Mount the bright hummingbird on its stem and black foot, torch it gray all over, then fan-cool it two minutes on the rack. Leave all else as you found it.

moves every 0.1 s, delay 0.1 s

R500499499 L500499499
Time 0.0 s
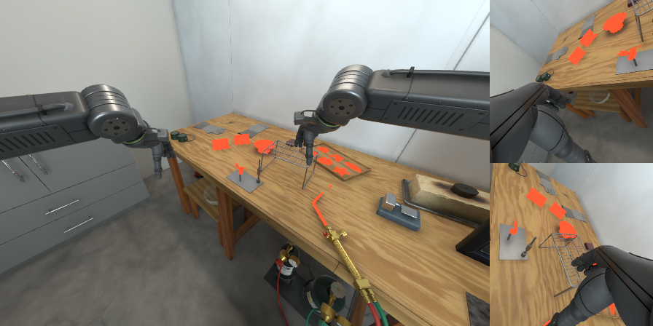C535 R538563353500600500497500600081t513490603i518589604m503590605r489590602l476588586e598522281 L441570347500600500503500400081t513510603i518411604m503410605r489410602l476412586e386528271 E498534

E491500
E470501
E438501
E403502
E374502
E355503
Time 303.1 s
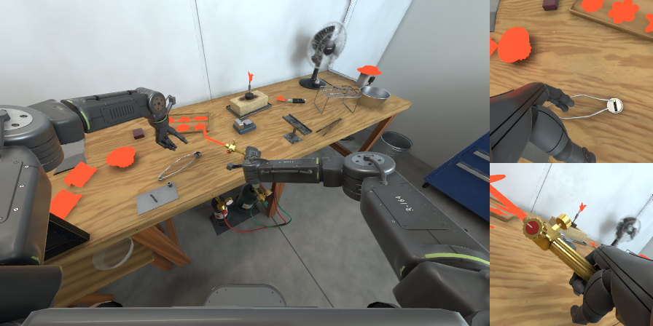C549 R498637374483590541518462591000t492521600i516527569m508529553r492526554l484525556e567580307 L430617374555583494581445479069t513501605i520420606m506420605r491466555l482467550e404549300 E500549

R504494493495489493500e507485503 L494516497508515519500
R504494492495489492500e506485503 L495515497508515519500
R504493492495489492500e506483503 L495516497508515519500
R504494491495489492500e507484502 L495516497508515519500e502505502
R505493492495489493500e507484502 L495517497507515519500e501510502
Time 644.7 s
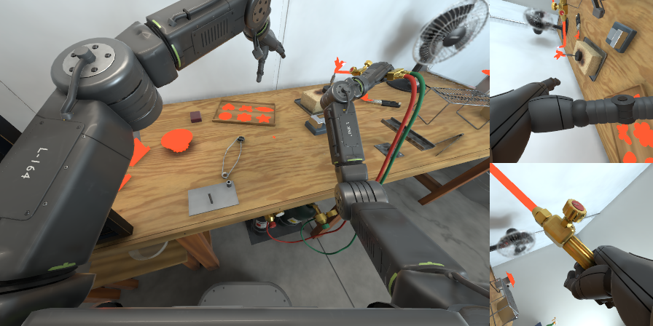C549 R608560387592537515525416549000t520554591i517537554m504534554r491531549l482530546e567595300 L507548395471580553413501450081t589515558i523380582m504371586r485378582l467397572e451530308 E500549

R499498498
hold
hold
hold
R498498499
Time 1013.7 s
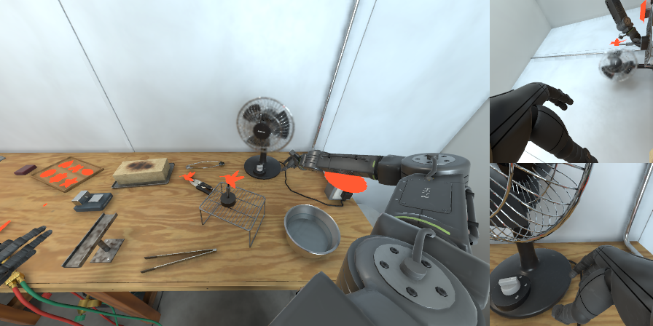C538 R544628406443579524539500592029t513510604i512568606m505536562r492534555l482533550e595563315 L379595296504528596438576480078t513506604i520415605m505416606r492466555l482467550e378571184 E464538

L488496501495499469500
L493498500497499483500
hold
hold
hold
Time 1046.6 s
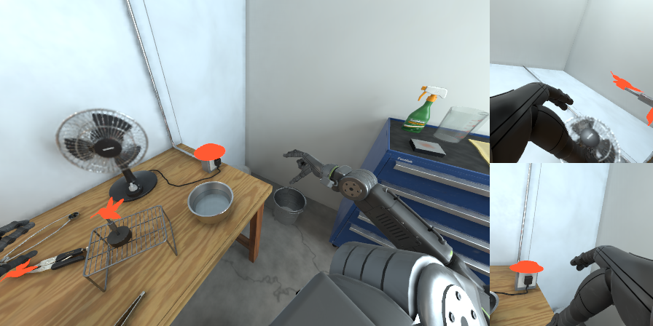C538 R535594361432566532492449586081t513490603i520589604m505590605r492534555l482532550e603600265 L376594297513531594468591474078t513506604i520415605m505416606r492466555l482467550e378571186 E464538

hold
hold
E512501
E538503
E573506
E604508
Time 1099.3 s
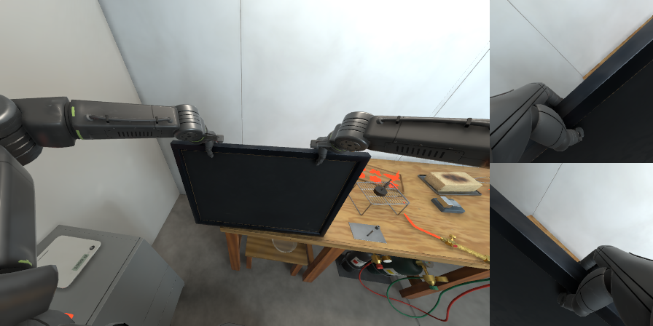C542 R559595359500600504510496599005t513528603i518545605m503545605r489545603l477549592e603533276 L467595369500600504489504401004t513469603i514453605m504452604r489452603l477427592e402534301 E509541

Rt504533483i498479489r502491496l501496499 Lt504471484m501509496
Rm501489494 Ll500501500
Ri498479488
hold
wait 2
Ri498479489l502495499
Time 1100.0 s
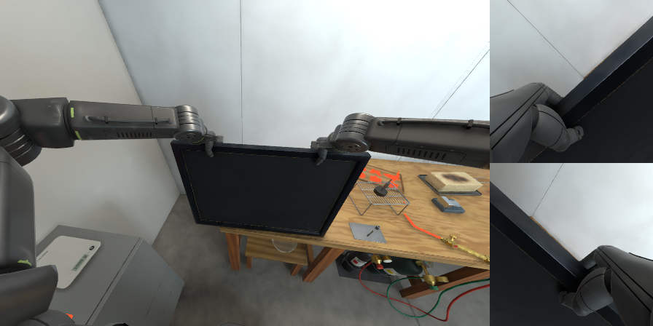C542 R559595359500600505510495599004t513528603i518545605m505545605r490545603l477549592e603534275 L467595368500600505489505401004t514469603i518453605m505452604r489452603l477429592e402534300 E509541

R500496496
R499495495
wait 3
R499495497
hold
Rl503495498 Lt503471485m499510495
R499494497
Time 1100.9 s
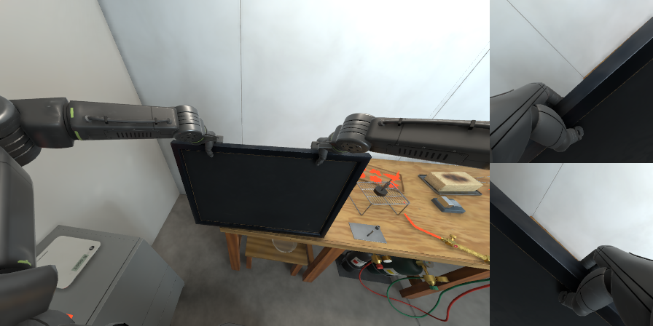C542 R558595358500600505510495599004t513528603i518545605m505545605r490545603l477548592e604533275 L467595368500600505489505401004t514469603i518453605m505452604r489452602l477429592e402534300 E509541

R499493497 L499496497
R499491497499501500500 L499494497
R499489497500501499500r501491495l502496498 L499491497500499500500
R499487497 L499489497
R500485496501501500500 L500486496501499500500
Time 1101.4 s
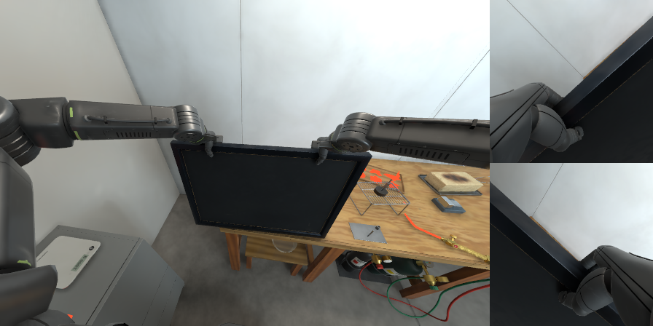C542 R558594358500600505510495599004t513528603i518545605m505545605r490545603l478549592e604533274 L467595368500600505489505401004t513469603i518453605m502452604r489452602l477429592e402534300 E509541

R500481495501501500500t504532484l501497499 L500485496t502472485r502509496
R500480495 L500483496502500500500
R500479496501501499500 L500478496
R499478496 L500475495
R499475495 L499473495500499500500
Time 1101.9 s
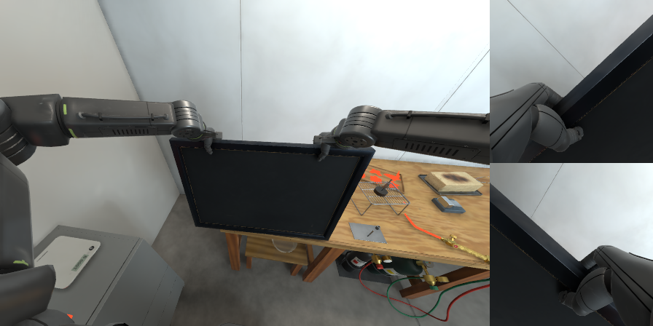C542 R558590358500600507510493599004t513528603i518545605m505545605r489545602l478549592e604532273 L467591368501600507489507401003t513469603i518454605m502453604r490452602l477429592e401533299 E509541

R499472494 L499472494
R499470493 L499470493
R499469492 L500468492
R499468491e496488497 L500467491
R499467490e496487496 L499466490
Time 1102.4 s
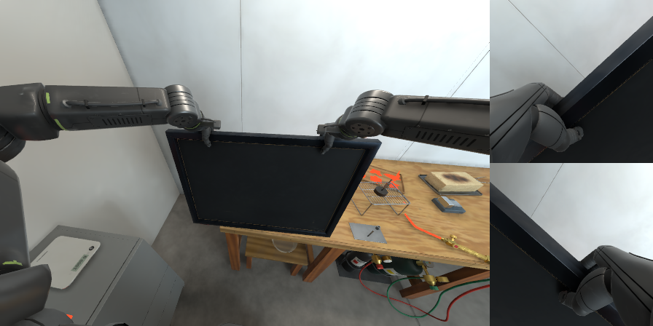C542 R558581357501600508510492599004t513528603i518545605m505545605r489545602l478549592e604529271 L466582367501600507490507401003t513469603i518454605m502453604r490452602l477429592e400530297 E509541

R499465490e496486495 L499466490
R498464489e497487494 L499465489
R499464488e497488495 L499464488
R499464488e496488495 L499464488
R499464488e496488495 L499464488
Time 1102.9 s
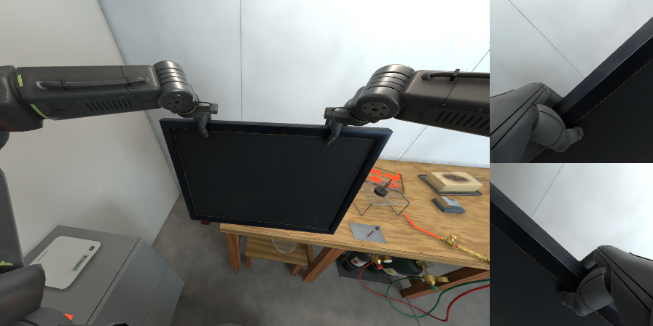C542 R558570354501600508510492599004t513528603i518545605m505545605r489545602l478549592e604524267 L466571364501600507490507401004t513469603i518454605m502453604r490452602l477429592e400526294 E509541

R498464488e495488496 L499464488
R499466489e495489496 L499466489
R499470490e496491497 L499470490t502472486m502510494
R499476491e495493499 L499476491
R499483493e496495501 L499483493
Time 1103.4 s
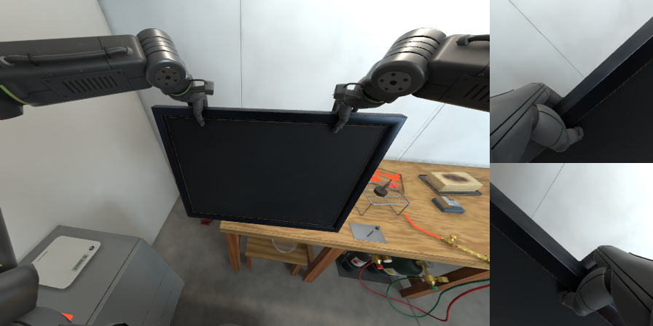C542 R558559351501600508510492599004t513528603i518545605m505545605r489545602l478549592e604521265 L466559362501600507490507401004t513469603i518454605m502453604r490452602l477429592e399522292 E509541

R499489495e496496502 L500489495
Re496497503
hold
hold
hold
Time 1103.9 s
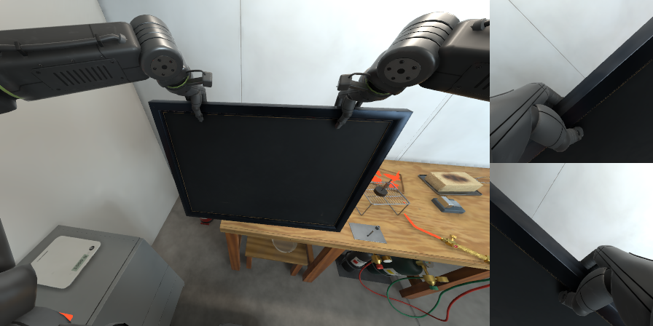C542 R558556351501600508510492599004t513528603i518545605m505545605r489545602l478549592e604520264 L466556361501600507490507401004t513469603i518454605m503453604r490452602l477429592e400521291 E509541

hold
B500499500
Rt503531485m499490495l502496498 B499494500
B498484500
B496473500
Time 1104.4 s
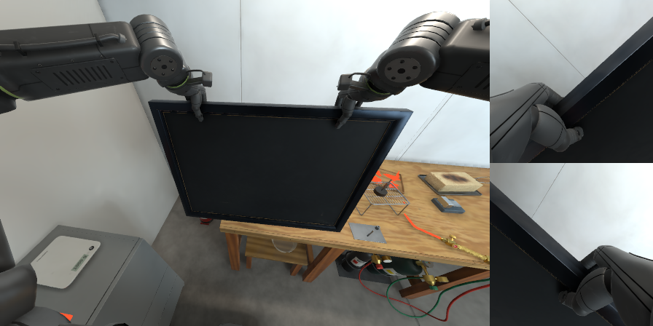C542 R558556350501600508510492599004t513528603i518545605m504545605r489545602l478549592e605519264 L466556361501600507490507401004t513469603i518454605m503453604r490452602l477429592e400521291 E509541

Rm502492496l501497499 B495464500
B494456500
Lt502473487r500509495 B493448500
Rm501490495r502491495 B492442500
B491439499
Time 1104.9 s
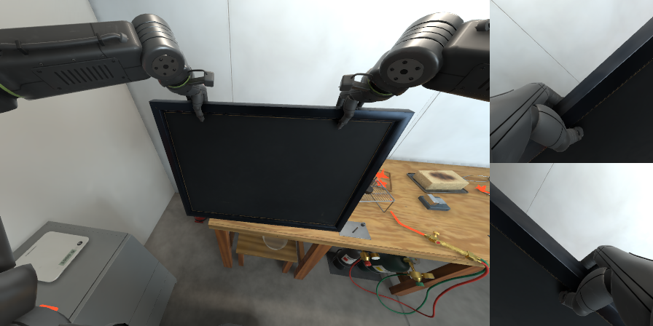C542 R558556350501600508510492599004t513528603i518545605m504545605r489545602l478550591e605520263 L467556361501600507490507401004t513469603i518454605m503453604r490453602l477429592e401521291 E509541

B491437499
Rm499490494r500492496 B491436500
B491437500
B491440500
B492444500
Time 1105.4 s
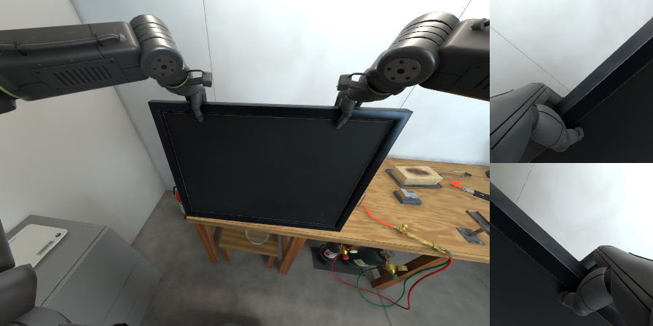C542 R558556350501600508510492599004t513528603i518545605m504545605r490545602l478550591e604519264 L466556361501600507490507401004t513470603i518454605m503453604r489453602l477429592e400521291 E509541

B493450500
Rt504531485r502491495 B494457500
B495466500
B497476500
Rr500493496l500497499 B498486500
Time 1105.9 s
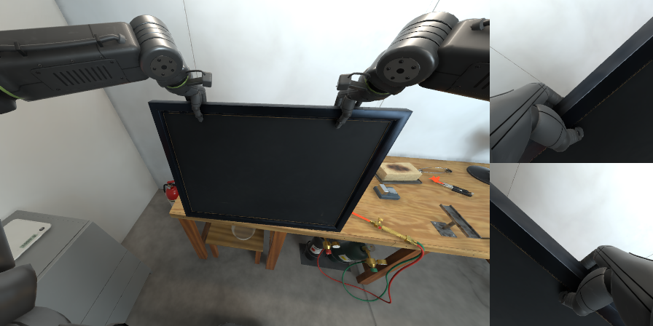C542 R557556351500600508510492599004t513528603i518544605m504545605r491545602l478550591e602519265 L465556361500600507490507401004t513470603i518454605m503453604r489453602l477429592e398522291 E509541

hold
B500497500
B500495500
B500490500
B501485500
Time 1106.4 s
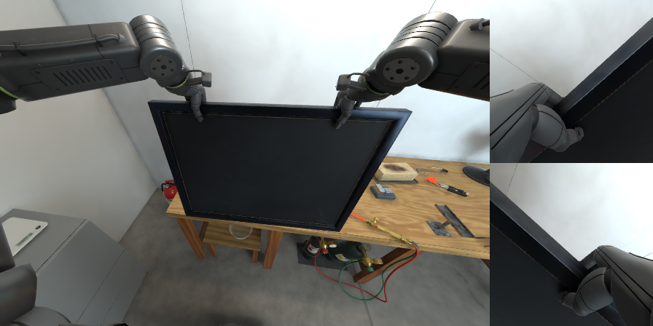C542 R558556351501600508510492599004t513528603i518545605m504545605r490545602l477550591e605519264 L466556361501600507490507401004t513470603i518454605m503453604r489453602l477429592e401521291 E509541

Rl501496499 B501481500
R506495496499501500500 B501478500
B501475500
B501471500
B501467500
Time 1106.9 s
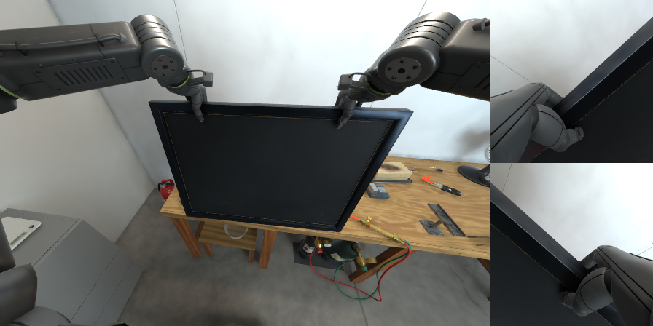C542 R558556351501600507510493599004t513528603i518545605m504545605r490545602l477550591e603519264 L466556361501600507490507401004t513470603i518454605m503453604r489453602l477429592e399521291 E509541

B501464500
R502495495 B502461500
B502458500
B502455500
B501452500
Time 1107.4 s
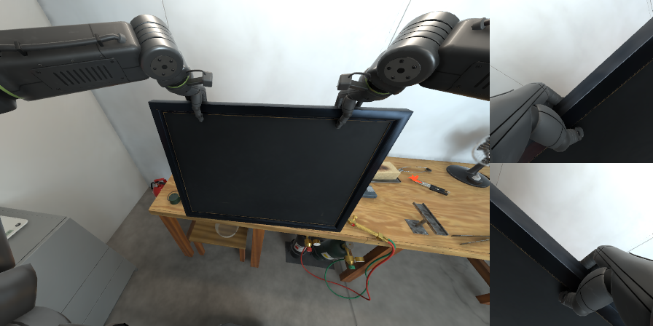C542 R558556350501600507510493599004t513528603i518545605m504545605r490545602l477550591e604519264 L466556361501600507490507401004t513470603i518454605m503453604r489453602l477429592e400521291 E509541

L500495496 B502449500
B502446500
B502443500
B502441500
B502439500
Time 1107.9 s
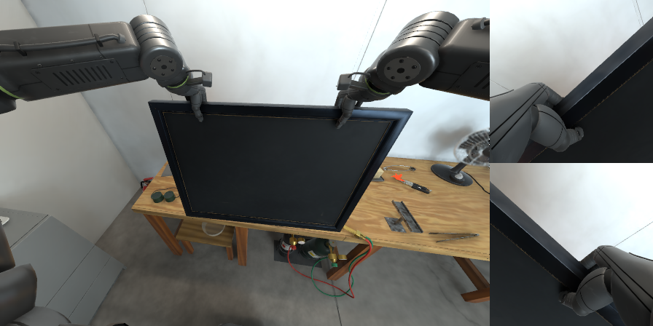C542 R558556350501600507510493599004t513528603i518545605m504545605r490545602l477550591e604519264 L466556361501600507490507401004t513470603i518454605m503453604r489453602l477429592e400521291 E509541

B502437500
B502436500
B503434500
B503432500
B503431500
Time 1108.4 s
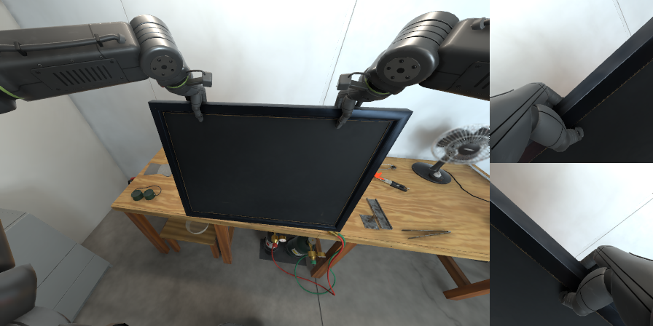C542 R558556350501600507510493599004t513528603i518545605m504545605r490545602l477550591e604519264 L466556361501600507490507401004t513470603i518454605m503453604r489453602l477429592e400521291 E509541

Rt504530486i498479488m500489493l501495499 B502430500
B502429499
B503429500
Rm503491495l502495498 B503429500
B503428500
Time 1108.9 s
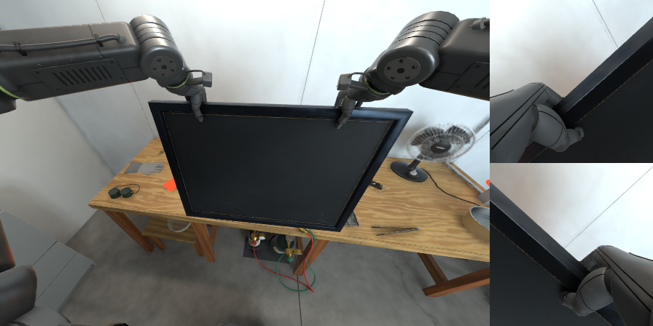C542 R558556350501600507510493599004t513528603i518544605m501544604r490545602l477549592e604519264 L466556361501600507490507401004t513470603i518454605m503453604r489453602l477429592e399521291 E509541

B503427500
B503428500
B502429500
Rm502490494l500496499 B502429500
B503430500
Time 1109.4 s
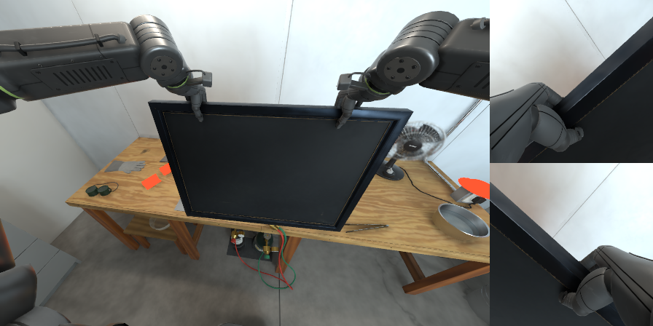C542 R558556350501600507510493599004t513528603i518544605m502545605r490545602l478549591e603519264 L466556361501600507490507401004t513470603i518454605m503453604r489453602l477429592e399521291 E509541

B503431500
B503433500
Rt503530486l501495498 B502434500
Lm501511494 B502435500
B502437500
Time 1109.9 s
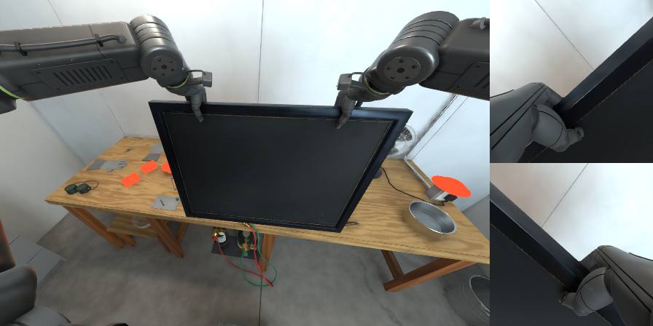C542 R558556350501600507510493599004t513528603i518544605m502544604r490545602l477549592e603519264 L466556361501600507490507401004t513470603i518454605m503453604r489453602l477429592e399521291 E509541

B503439500
B502441500
B502443500
B502446500
B502449500
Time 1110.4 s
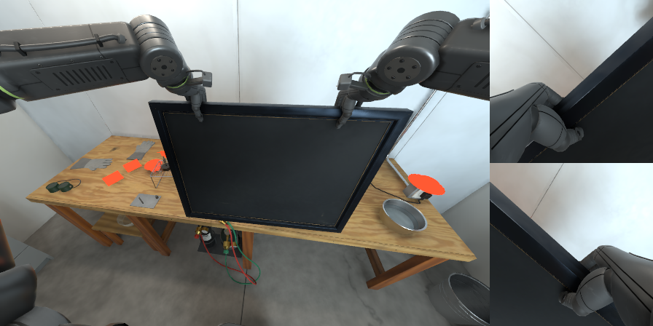C542 R557556350501600507510493599004t513528603i518544605m502544604r490545602l477549591e603519264 L466556361501600507490507401004t513470603i518454605m505453604r489453602l477429592e399521291 E509541

Rm503489493r501494497 B502452500
B502455500
B502458500
B501461500
B501464500
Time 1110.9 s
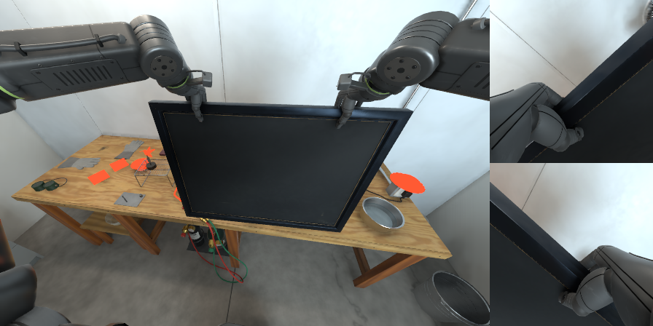C542 R557556350501600507510493599004t513528603i518544605m501544604r490545602l477549591e603519264 L466556361501600507490507401004t513470603i518454605m505453604r489453602l477429592e399521291 E509541

B501467500
B501471500
B501475500
B501479500
B501482500
